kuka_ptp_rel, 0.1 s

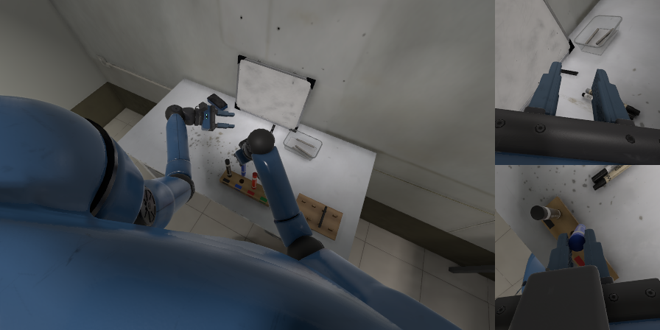R joints -47 22 97 4 -96 -10, 447 197 948, 21 33 -92, 84 -54 0, 19. L joints 35 22 73 72 -94 66, 594 322 952, 52 -79 -32, -82 -36 -44, 39. Torso joints 695. Base. Camera 91 28 1603, 45 19 -87, 40 -92 0

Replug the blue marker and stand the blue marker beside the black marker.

R: PTP_REL {A1 -0.75, A2 -0.69, A3 0.31, A4 -0.28, A5 0.37, A6 0.65}
R: GRIP(0.1)
L: PTP_REL {A1 0.15, A2 0.48, A3 -0.86, A4 0.00, A5 -0.04, A6 -0.36}
